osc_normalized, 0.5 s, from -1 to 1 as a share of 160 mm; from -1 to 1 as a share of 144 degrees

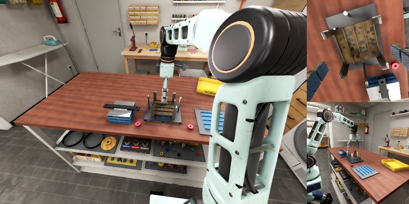R 519 135 153, 0 0 -100, -100 1 0, 138. Base. Head 6 40. Camera 4 144 520, 76 8 -64, 11 -99 0

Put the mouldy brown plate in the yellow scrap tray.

[0.007, -0.012, -0.286, 0.099, -0.001, 0.001, -1.00, 0.000, 0.000, 0.000, 0.000, 0.000]
